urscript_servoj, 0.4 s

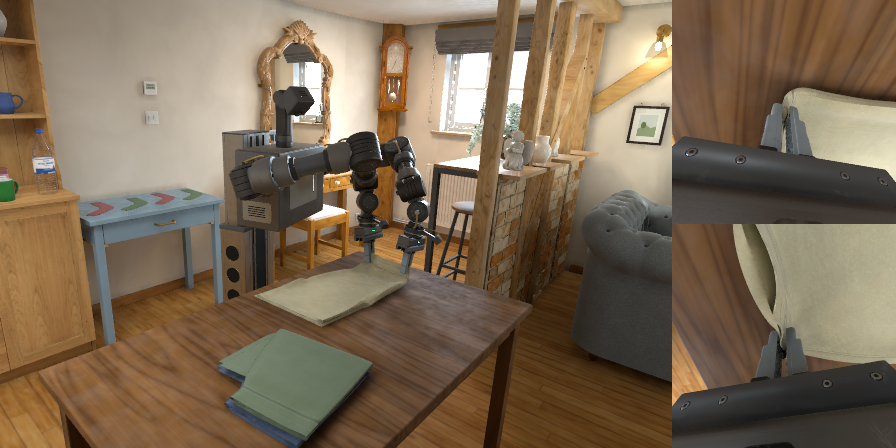R joints 110 -11 -114 112 -66 4 48, 402 5 51, 14 -10 -99, -30 -95 6, 8. L joints 104 -7 -121 72 -56 30 -23, 543 -34 50, -12 -12 -99, -29 -94 15, 7. Torso joints 636. Base. Camera 876 -1426 612, -38 88 -28, 92 40 3
servoj([1.9135, -0.1887, -1.9922, 1.9631, -1.1562, 0.0704, 0.8313]) # right
rq_move(237) # right
servoj([1.8102, -0.1214, -2.1117, 1.2628, -0.9688, 0.5245, -0.4084]) # left
rq_move(239) # left
set_torso([0.636])
set_base([0.000, 0.000, 0.0000])

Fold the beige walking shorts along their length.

servoj([1.9949, -0.0598, -1.9130, 2.1274, -1.1532, 0.0708, 0.8811]) # right
rq_move(244) # right
servoj([1.8671, -0.1216, -2.0396, 1.2687, -0.9857, 0.5802, -0.3816]) # left
rq_move(245) # left
set_base([0.000, 0.000, -0.0002])
